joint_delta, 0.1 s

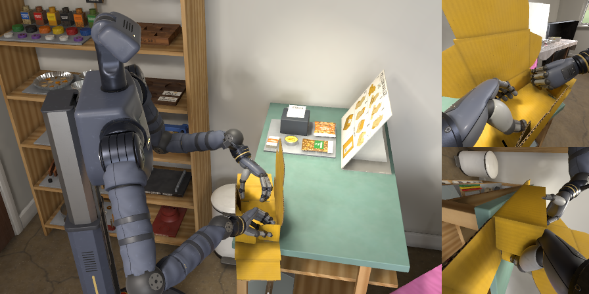R joints 6 47 -44 116 7 -24 -35, 482 -147 876, 82 -10 -56, 12 99 1, 0, tips 11 39 124, 22 51 126, 4 50 123, -12 50 120, -28 49 109. L joints 13 18 -27 106 53 -63 6, 457 1 912, -20 -52 -83, -84 53 -13, 58, tips 14 -11 125, 21 -84 125, 4 -85 125, -12 -85 122, -27 -87 109. Torso joints 775. Base. Camera 208 -1282 1951, 9 84 -54, 99 -12 -2

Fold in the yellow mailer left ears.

R489491501474484529495501t509537479i497476488m501493497r500498499l502498499 L498501503497506513486502t503502499i500500500m500500500r500500500l500500500 T499 B500500500
